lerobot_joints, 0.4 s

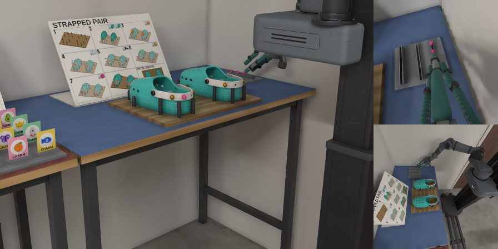R joints 82 -45 85 67 -52 -36 12, 655 -413 54, 77 -1 -64, 31 -87 38, 29. Torso joints 864. Base. Camera -588 1031 449, 71 -63 -32, -66 -75 0
{"j1.pos": 81.7, "j2.pos": -45.3, "j3.pos": 84.8, "j4.pos": 67.2, "j5.pos": -52.1, "j6.pos": -35.7, "j7.pos": 11.6, "grip.pos": 22, "t1.pos": 864.1, "forward.pos": 0.0, "left.pos": 0.0, "turn_left.pos": 0.0}

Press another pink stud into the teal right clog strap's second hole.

{"j1.pos": 76.1, "j2.pos": -39.9, "j3.pos": 88.5, "j4.pos": 61.5, "j5.pos": -55.1, "j6.pos": -34.6, "j7.pos": 14.6, "grip.pos": 22, "t1.pos": 864.1, "forward.pos": 0.0, "left.pos": 0.0, "turn_left.pos": 0.0}
